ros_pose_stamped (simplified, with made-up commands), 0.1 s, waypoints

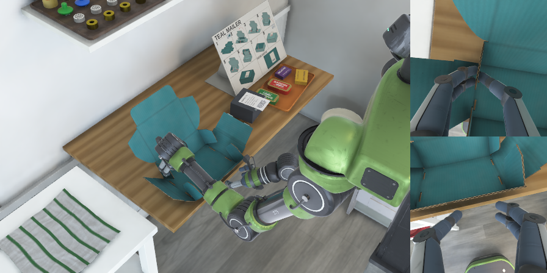R 484 -31 924, 74 -11 -67, -15 -99 0, 59, tips 0 -39 145, 12 38 146, -12 38 146. L 682 122 959, 33 7 -94, 6 -100 -5, 0, tips 0 7 146, 12 -9 147, -12 -11 146. Base. Camera -121 861 2221, 45 -54 -71, -76 -65 0
right_pose: {position: {x: 0.4840, y: -0.0311, z: 0.9238}, orientation: {x: 0.911, y: -0.068, z: 0.407, w: 0.029}}
right_gripper: {position: 0.0594}
right_thumb: {thumb_x: 0.0000, thumb_y: -0.0387, thumb_z: 0.1453}
right_index: {index_x: 0.0115, index_y: 0.0379, index_z: 0.1461}
right_middle: {middle_x: -0.0115, middle_y: 0.0377, middle_z: 0.1464}
left_pose: {position: {x: 0.6823, y: 0.1216, z: 0.9588}, orientation: {x: -0.985, y: -0.026, z: -0.168, w: 0.029}}
left_gripper: {position: 0.0000}
left_thumb: {thumb_x: 0.0000, thumb_y: 0.0069, thumb_z: 0.1455}
left_index: {index_x: 0.0115, index_y: -0.0090, index_z: 0.1469}
left_middle: {middle_x: -0.0115, middle_y: -0.0113, middle_z: 0.1461}
base: {forward: 0.0000, left: 0.0000, turn_left: 0.000}

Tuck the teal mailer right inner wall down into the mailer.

right_pose: {position: {x: 0.4863, y: -0.0250, z: 0.9243}, orientation: {x: 0.911, y: -0.070, z: 0.405, w: 0.030}}
right_gripper: {position: 0.0599}
right_thumb: {thumb_x: 0.0000, thumb_y: -0.0390, thumb_z: 0.1459}
right_index: {index_x: 0.0115, index_y: 0.0379, index_z: 0.1466}
right_middle: {middle_x: -0.0115, middle_y: 0.0380, middle_z: 0.1469}
left_pose: {position: {x: 0.6697, y: 0.1224, z: 0.9537}, orientation: {x: -0.972, y: -0.028, z: -0.233, w: 0.028}}
left_thumb: {thumb_x: 0.0000, thumb_y: -0.0096, thumb_z: 0.1371}
left_index: {index_x: 0.0115, index_y: 0.0006, index_z: 0.1419}
left_middle: {middle_x: -0.0115, middle_y: 0.0012, middle_z: 0.1413}
base: {forward: -0.0001, left: 0.0000, turn_left: 0.000}
